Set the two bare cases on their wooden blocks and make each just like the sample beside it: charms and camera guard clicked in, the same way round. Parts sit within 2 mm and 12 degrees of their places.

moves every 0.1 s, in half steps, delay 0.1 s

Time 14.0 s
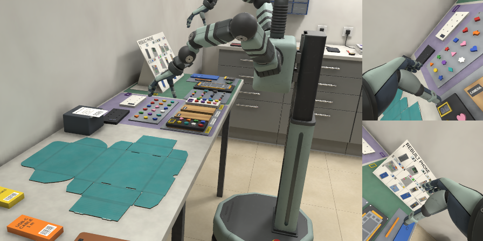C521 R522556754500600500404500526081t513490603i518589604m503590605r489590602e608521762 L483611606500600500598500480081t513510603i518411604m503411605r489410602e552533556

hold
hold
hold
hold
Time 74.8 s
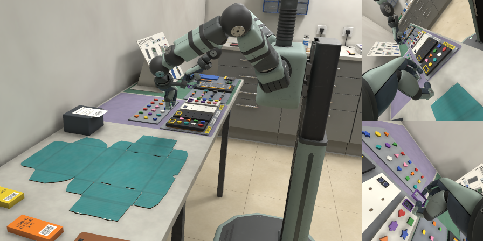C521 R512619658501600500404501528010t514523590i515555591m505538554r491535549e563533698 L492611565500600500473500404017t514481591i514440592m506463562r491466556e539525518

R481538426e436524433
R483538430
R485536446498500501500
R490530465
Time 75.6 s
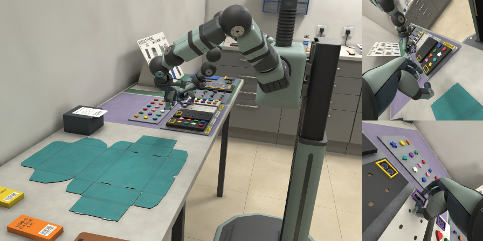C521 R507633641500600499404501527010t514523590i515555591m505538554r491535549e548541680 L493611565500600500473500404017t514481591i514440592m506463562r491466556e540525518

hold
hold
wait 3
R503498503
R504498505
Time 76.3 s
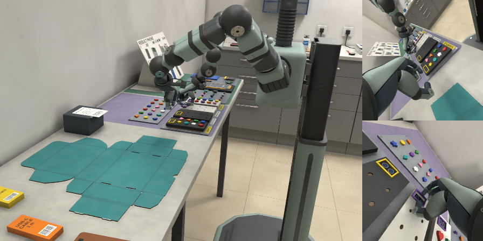C521 R507633641500600499404501527010t514523590i515555591m505538554r491535549e548542680 L493611565500600500473500404017t514481591i514440592m506463562r491466556e540525518

hold
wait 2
R505500503
R508504506500498500500
R506506507
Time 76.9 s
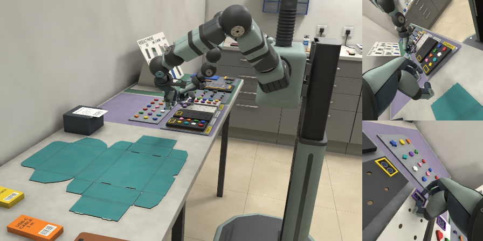C521 R507633642500600499404501527010t514523590i515555591m505538554r491535549e548541681 L493611565500600500473500404017t514481591i514440592m506463562r491466556e540525518

R503506503
hold
hold
hold
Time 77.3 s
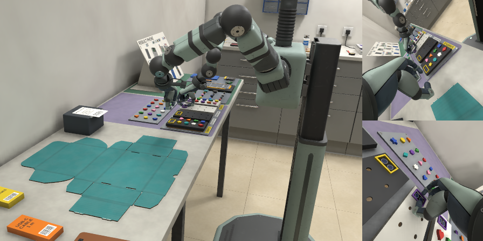C521 R508634642501600499403501526010t514523590i515555591m505538554r491535549e548542682 L492611565500600500473500404017t514481591i514440592m506463562r491466556e540525518

hold
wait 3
R504500501
hold
hold
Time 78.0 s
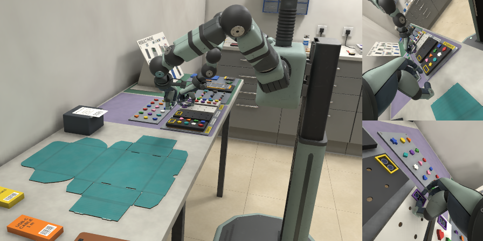C521 R508634642501600499403501526010t514524590i515555591m505538554r491535549e548542682 L492611565500600500473500404017t514481591i514440592m506463562r491466556e540525518

Rt500501500
Rt500501500i500499499
Rt500499500i500501500
hold
Rt500498500i500501500
R502498499t500498500i500501500
Rt500496500i500503500
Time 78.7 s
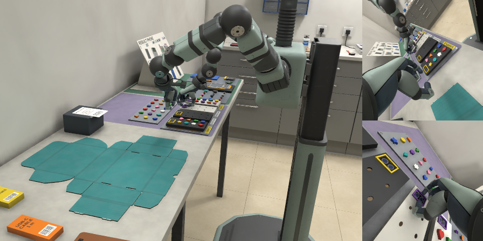C521 R508634642501600499403501526012t514523590i515557592m505538554r491535549e548542682 L493611565500600500473500404017t514481591i514440592m506463562r491466556e540525518

R502498501i500504500
hold
Ri499502500m500499504r500499503
Rm500499506r500499505
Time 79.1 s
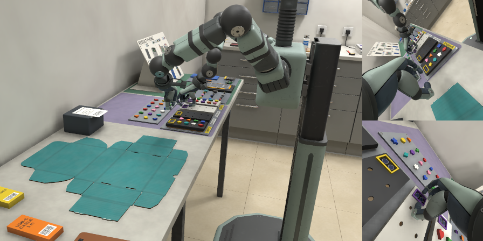C521 R508634642501600499403501526018t514519590i515561592m505538555r491535549e548542681 L493611565500600500473500404017t514481591i514440592m506463562r491466556e540525518

Rm500499506
Rm500500504r500500504
hold
hold
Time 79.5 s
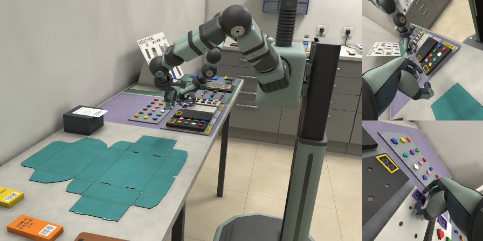C521 R508634642501600499403501526018t514519590i514561591m505537562r491534555e548542681 L493611565500600500473500404017t514481591i514440592m506463562r491466556e540525518

Rm500500501
R502498501
R502490501
R502484499
R504488501
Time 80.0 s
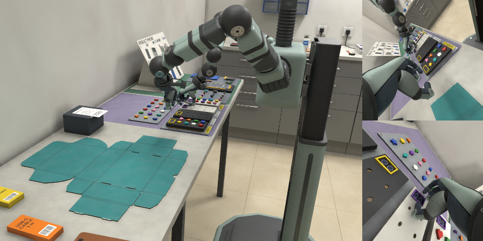C521 R508633642501600499403501526018t514519590i514561591m505536562r491534555e548542682 L492611565500600500473500404017t514481591i514440592m506463562r491466556e540525518

hold
R502498501
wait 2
Rt500501500i500498500
Rt500505500i500495500
hold
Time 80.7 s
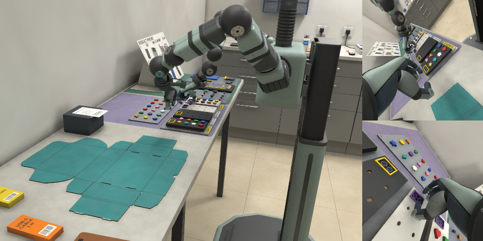C521 R508632642501600499404501526017t514519590i514561591m505536562r491534555e549540682 L493611565500600500473500404017t514481591i514440592m506463562r491466556e540525518

Ri501495500
Ri501495500
hold
Rt501502500i500498500
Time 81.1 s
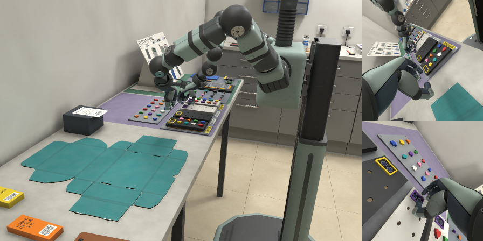C521 R508632642501600499403501526010t514524590i515555592m505536562r491534555e549540682 L493611565500600500473500404017t514481591i514440592m506463562r491466556e540525518

Rt501503500
Rt500501500i500497499
Rt500505498i501492497m500500498r500500498
Rt500501500i500501500m500501500r500499501
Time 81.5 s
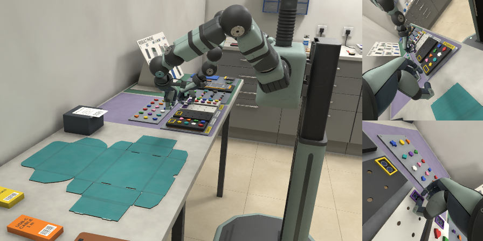C521 R508632642501600499403501526006t515526590i515552591m505536562r491534555e549540682 L493611565500600500473500404017t514481591i514440592m506463562r491466556e540525518

R500504500i500503501m500500501
R498508499502500501500m500500501
R498514501
R501518502
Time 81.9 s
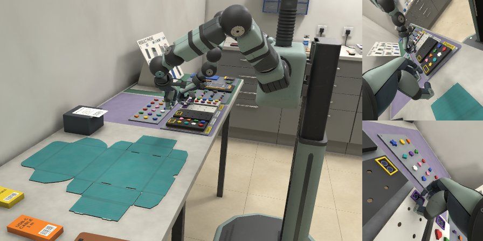C521 R508633642500600500403500526005t515527590i515552591m505537562r491533556e548541681 L493611565500600500473500404017t514481591i514440592m506463562r491466556e540525518

R504522501
R504528501
R504528501499500498500t500499502i499501502
Rt500501502i499500502r500500499
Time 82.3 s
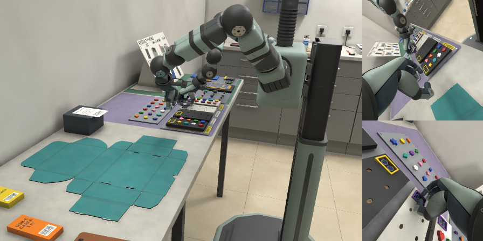C521 R507634642499600500404499526005t514527588i515552589m505537562r491533556e547542680 L493611565500600500473500404017t514481591i514440592m506463562r491466556e539525518

Rt501505500i500496500m500500498r500500498
Rt502510498i502491498m500500497r500500497
Rt502515495i502488495
R505520503i502490497m500500497r500500498
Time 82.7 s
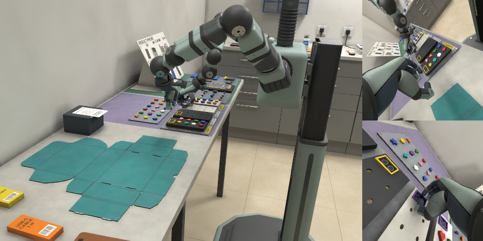C521 R507635642498600500404498527000t515532586i516549587m505537560r491533554e547543680 L493611565500600500473500404017t514481591i514440592m506463562r491466556e539525518

R510500499t501505500i501494500m500500497r500500498
R510480499t501500502i500498503r500500498
R508462498t500498502i499499503m500500497r500500498e513480509
R504456501t499490503i498507504m500500505r500500504
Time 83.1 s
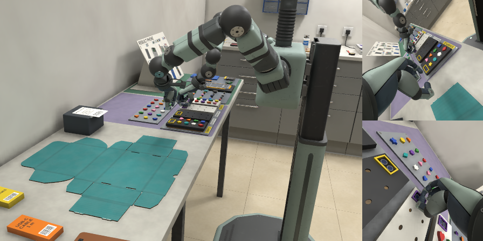C521 R507633642500600500404500526000t515536587i517545588m505537557r491533551e549540681 L492611565500600500473500404017t514481591i514440592m506463562r491466556e540525518

R502472501t499491503
R502490501
hold
hold
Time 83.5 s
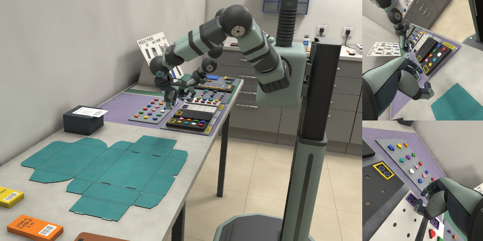C521 R507628642500600500404500526005t514527590i515552592m505537562r491533555e550538681 L493611565500600500473500404017t514481591i514440592m506463562r491466556e540525518

Lt500501502i500498503m500500502
Lt500506508i500491510m499498513
Lt501517513i501480513m498488531
Lt500525511i505476509m499462539
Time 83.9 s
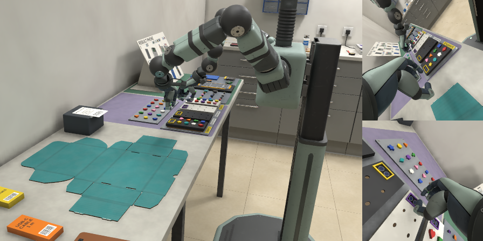C521 R507628642500600500404500526006t514526591i515552592m505537562r491533555e550538681 L493611565500600500473500404020t514483593i514437596m505464566r491466556e540525518

Lt500522505i505484503m501451529
Lt498513500i505493500m502459512
Lt498506499i503497499m501478501
hold
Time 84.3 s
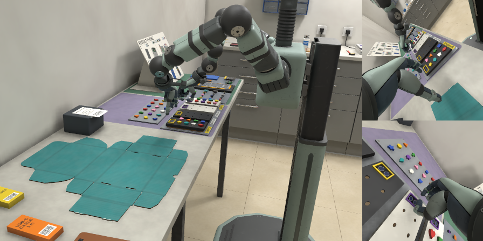C521 R507628642500600500404500526006t514526591i515552592m505537562r491533555e550538681 L493611565500600500473500404081t514509604i519413605m505415606r491466556e540525518

Lt499500500i500501500m500499499
R505488509 L495502512500490500500t500496501i500503500m500505500
R508474521 L483506528500476500500t500492501i500505500m500508500
R515470548 L475510536500466500500t500490501i500506499m500510500
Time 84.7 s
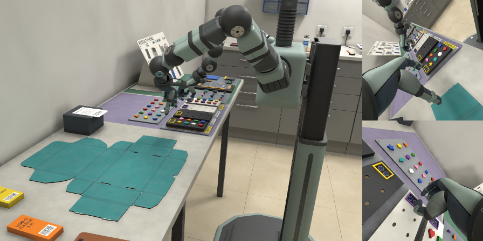C521 R508626643500600500404500526006t514526591i515552592m505537562r491533555e552536684 L491611567500600500478500402080t513508604i519418606m505414605r491466556e539526518

R523476577 L474512541500464500500t500489500i500505498m500511500
R530478593 L473512543500464500500t500489500m500511500
R529478598e573508596 L473510543501462502500t500489500i501504499m500511500
R529478598e583518595 L472510541501462502500t500489500i501507500m500511500
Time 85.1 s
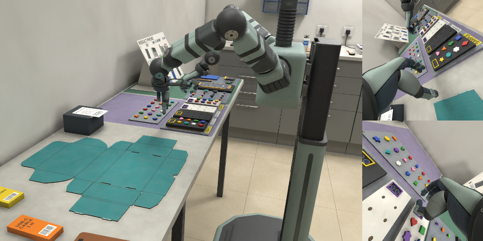C521 R512621657500600500404500526006t514526591i515552592m505537562r491533555e562534697 L485614574501600500502500400059t513496604i519425605m505425605r491466556e536528519

R531478595e591522587 L471512539500464500500t500489500i500510500m500511500
R531478597e599528578 L469512538500462500500t500489500i500511500m500512500
R529478598e600536568 L471512539501462502500t500490500i500511500m500505500
R529478596e597544558 L471512539501464502500t500497500i500511500m500505500
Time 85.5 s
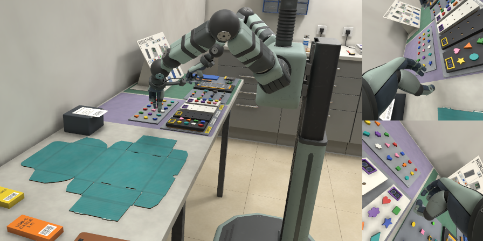C521 R519616681500600500403500526006t514526591i515552592m505537562r491533555e588541720 L477617584500600500534500406031t513482605i520436605m505441605r491466556e530529525

R528478592e589546544 L471512539500464500500t500497500i500505500m500503500
R524482578e571542530 L470512540500462500500t500500499i499500500m500501500
R518488557e549532518 L471512539500464500500t501488497i499504499m500506498r500500499
R511492532e525518508 L471512537500462500500t500499500i500502500m500501500r500501500
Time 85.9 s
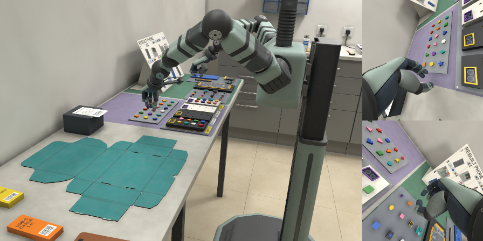C521 R524612698500600499403500526006t514526591i515552592m505537562r491533555e602549727 L472620592500600500556500417023t513479604i520443605m505444605r491466556e526530531

Re504506501 L471514537501462502500t500495499i500503499m500503499r500500499
L468512536501464502500t499505502i501498501m500498501r500500501
L469512538500462500500t500503501i500499501
L471512539500462500500t500502501i500500501
